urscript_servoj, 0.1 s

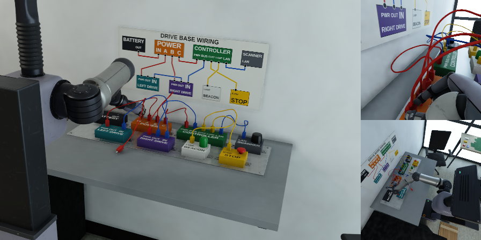R joints 101 0 38 67 68 72 4, 662 -80 75, 71 -1 -70, 0 -100 1, 3, tips 13 27 104, 13 49 105, 6 37 53, -8 36 47. Torso joints 775. Base. Camera -862 -756 735, 88 28 -38, 32 -94 5
servoj([1.7641, 0.0000, 0.6708, 1.1613, 1.1826, 1.2630, 0.0776])
rq_move(245)
set_thumb([0.013, 0.027, 0.104])
set_index([0.013, 0.049, 0.105])
set_middle([0.006, 0.037, 0.053])
set_ring([-0.008, 0.036, 0.047])
set_torso([0.775])
set_base([0.000, 0.000, 0.0000])

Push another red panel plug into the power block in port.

servoj([1.7602, -0.0016, 0.6706, 1.1570, 1.1831, 1.2608, 0.0758])
rq_move(255)
set_thumb([0.015, 0.052, 0.094])
set_index([0.018, 0.026, 0.094])
set_base([0.000, 0.000, -0.0001])
